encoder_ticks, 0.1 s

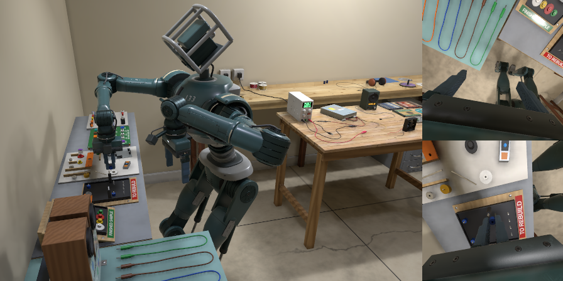R joints 97 33 -104 110 -88 79 1, 409 -104 93, 0 -1 -100, -97 26 0, 13. L joints 124 79 -101 136 -68 101 -121, 284 289 232, 0 0 -100, 0 -100 0, 110. Torso joints 379. Base. Camera 647 1144 755, -45 -79 -41, -87 49 0
3151,2427,862,3302,1044,2944,2059,13,3462,2948,903,3599,1270,3200,670,110,379,0,0,2048

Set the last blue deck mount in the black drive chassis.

3121,2389,838,3279,1012,2908,2080,10,3463,2947,904,3598,1272,3201,670,110,378,0,0,2048
